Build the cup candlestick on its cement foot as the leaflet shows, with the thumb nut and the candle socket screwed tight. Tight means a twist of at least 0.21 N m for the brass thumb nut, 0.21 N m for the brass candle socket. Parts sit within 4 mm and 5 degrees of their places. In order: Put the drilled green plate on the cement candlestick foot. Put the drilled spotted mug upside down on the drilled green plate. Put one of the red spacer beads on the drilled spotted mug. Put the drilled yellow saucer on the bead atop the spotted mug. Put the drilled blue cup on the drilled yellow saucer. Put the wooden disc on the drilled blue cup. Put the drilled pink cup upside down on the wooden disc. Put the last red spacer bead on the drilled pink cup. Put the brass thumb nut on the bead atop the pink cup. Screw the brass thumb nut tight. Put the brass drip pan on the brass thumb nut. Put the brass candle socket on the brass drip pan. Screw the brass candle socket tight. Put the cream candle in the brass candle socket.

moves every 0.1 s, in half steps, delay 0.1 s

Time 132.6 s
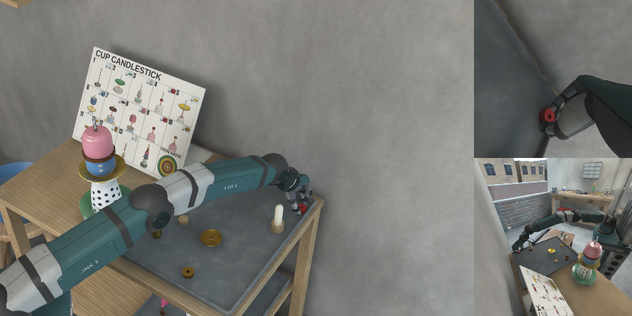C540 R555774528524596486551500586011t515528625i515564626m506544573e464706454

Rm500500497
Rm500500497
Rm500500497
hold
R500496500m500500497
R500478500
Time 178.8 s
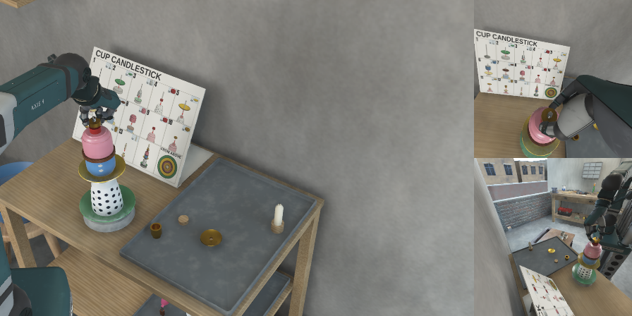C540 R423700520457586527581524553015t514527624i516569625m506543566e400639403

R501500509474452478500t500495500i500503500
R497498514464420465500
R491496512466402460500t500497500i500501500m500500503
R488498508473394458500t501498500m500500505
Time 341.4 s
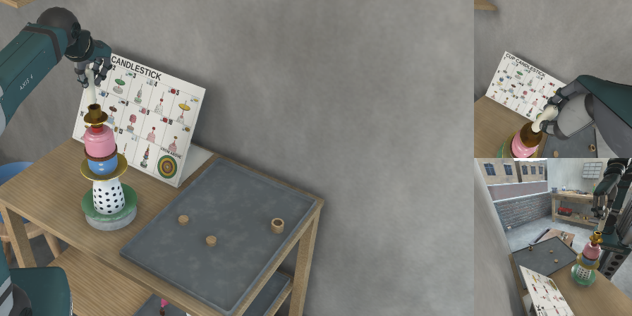C540 R425672522478596515557500582013t515529624i524559625m506556625e400639404

R499508504498490493500
R499508502498492495500
R499506502498494495500
R500502500499496497500
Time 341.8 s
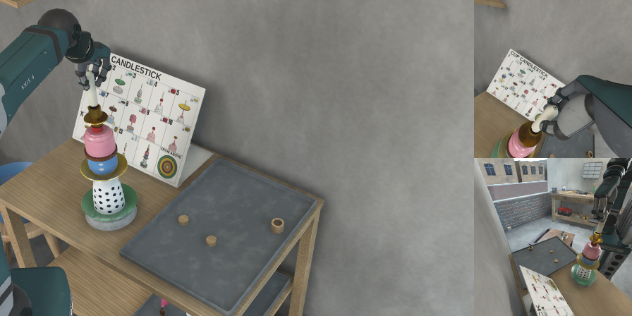C540 R425674522482598512551499586013t515529624i524559625m506556625e400639405

hold
hold
R498506499
R498514499
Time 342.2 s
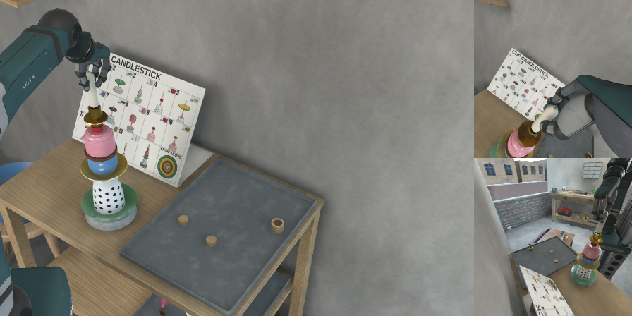C540 R425674522483598511550499587013t515529624i524559625m506556625e400639405

R498516499
R500512500
hold
hold
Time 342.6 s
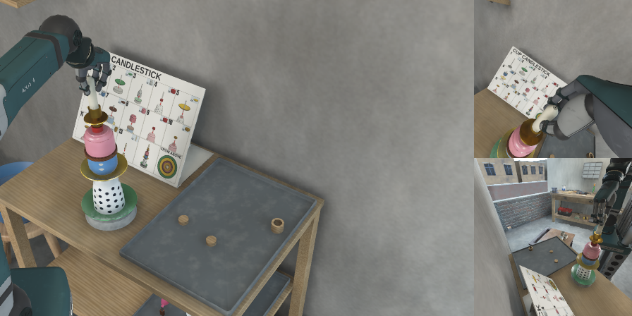C540 R425677522483598511550499587013t515529624i524559625m506556625e400639405

hold
R501508498
R501516498i499493498m500497499
R500518500
R500516500
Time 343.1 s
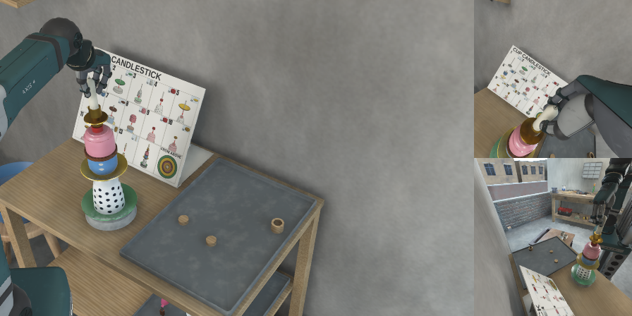C540 R425679522483598511550499587013t515529624i524559625m506556625e400639404

R500510500
hold
hold
Rt501508498i498494498m500497499
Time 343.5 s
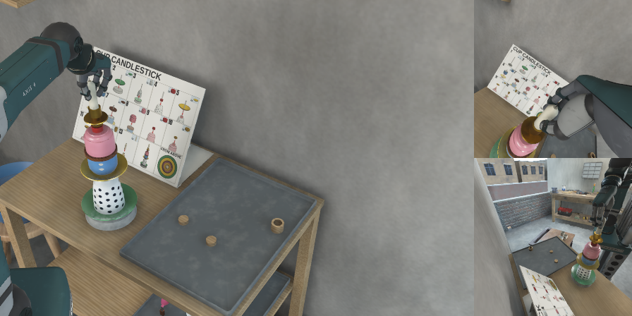C540 R425680522483598512550498587013t515530624i524559625m506556625e400639404

Rt500503500i499498500m500499500
Rt500499500i500501500m500501500
Rt500497500i500503500m500503500
Rt500495500i500505500m500506500
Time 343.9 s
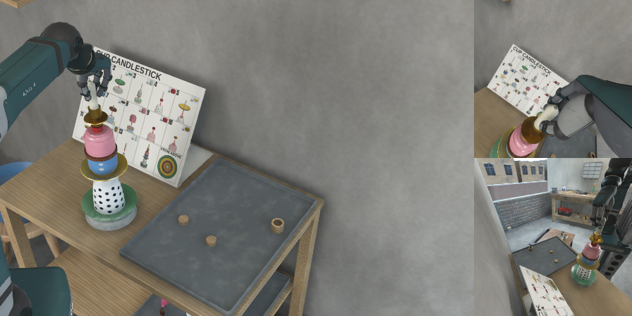C540 R425681522483598511550499587016t515528624i524561626m506557625e400639404

Rt500485500i501517499m500518500
Rt500489500i500514499
Rt500495500
Ri499502500
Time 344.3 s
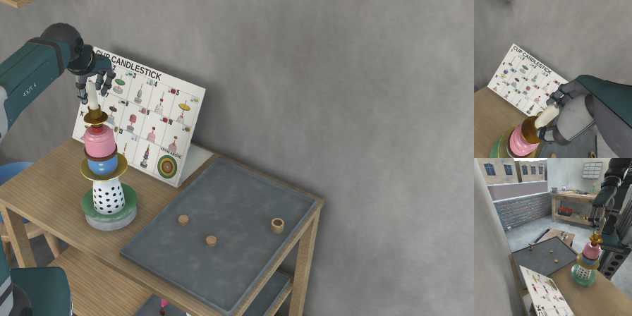C540 R425681522483598511550499587043t515517624i525575625m506573625e400639404

Rm501501500
hold
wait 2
R505480498
R511460493500502500500
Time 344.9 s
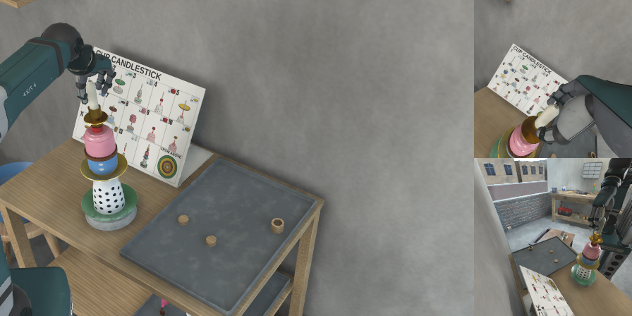C540 R425681522483598511550499587043t515518624i524576625m507575625e400639404

R515448489500504500500
R520444486500506500500
R538452478500510500500
R555466467500514500500t500494500i500506500m500507500
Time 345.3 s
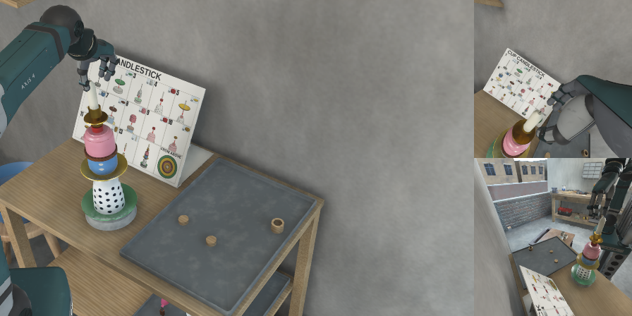C540 R429670520483598512553499585043t515518624i524576625m507575625e400639404

R572480454500520500500t500491500i500509500m500509500
R587490445500524500500
R593496439500526500500t500496500
R594500437499526497500
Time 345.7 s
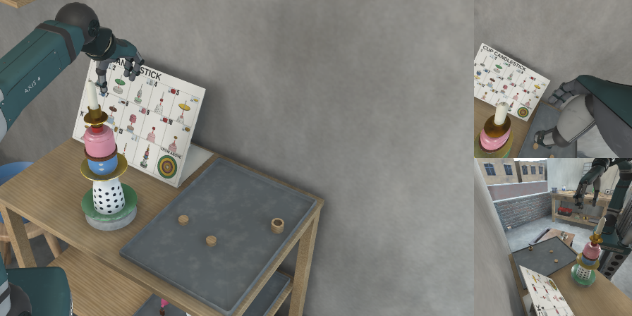C540 R444666511485598515565499576059t515510624i524584625m507584625e400639402

R588502441499524497500
R579500448498522499500
R562500459498516499500
R545500472499512497500
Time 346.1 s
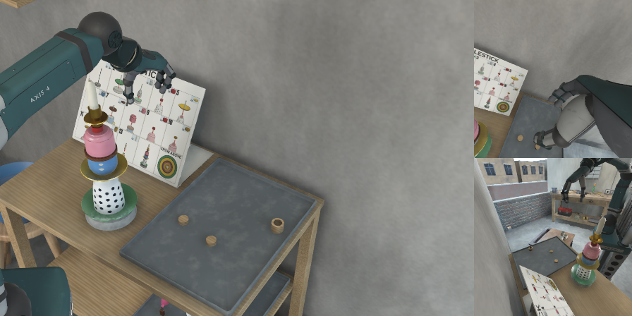C540 R460666500487598517577499564060t515509624i524584625m507584625e398639400

R525502484
R510500491
hold
R503500499500500500500
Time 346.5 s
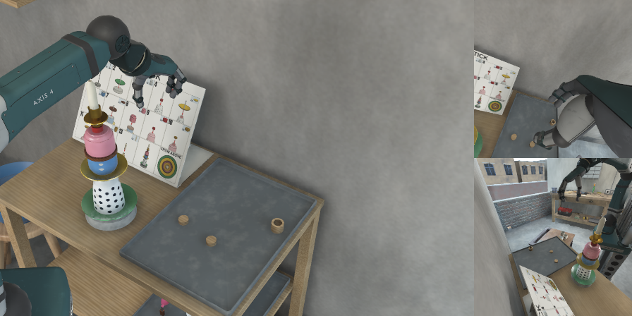C540 R465666498489598517579498561060t515509624i524584625m507584625e398639400

hold
hold
hold
hold
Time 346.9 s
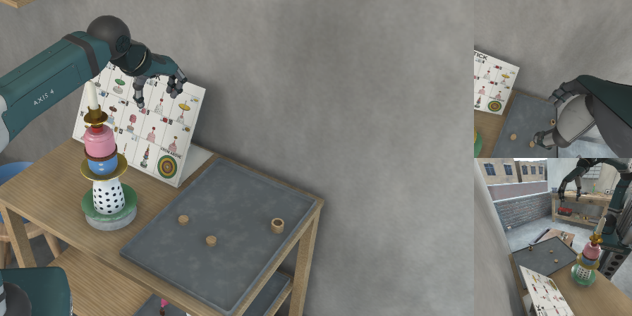C540 R465666498489598517579498561060t515509624i524584625m507584625e398639400

hold
hold
hold
hold
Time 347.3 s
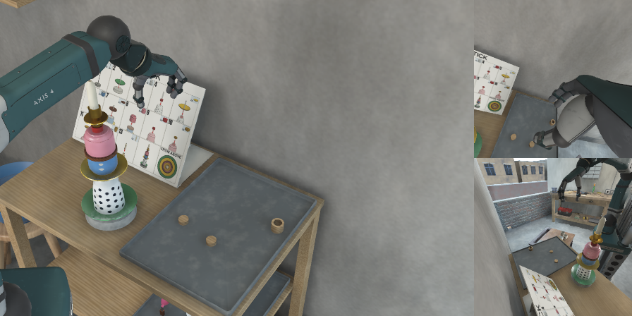C540 R465666498489598517579498561060t515509624i524584625m507584625e398639400

hold
hold
hold
hold
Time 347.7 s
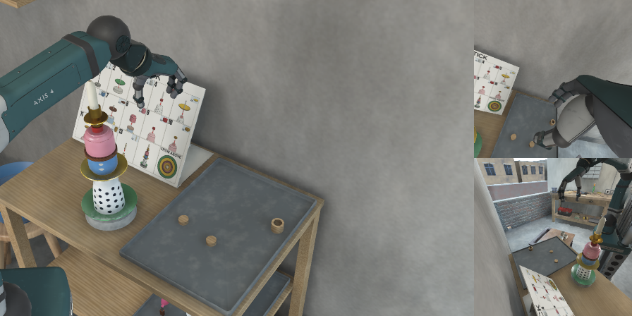C540 R465666498489598517579498561060t515509624i524584625m507584625e398639400

done
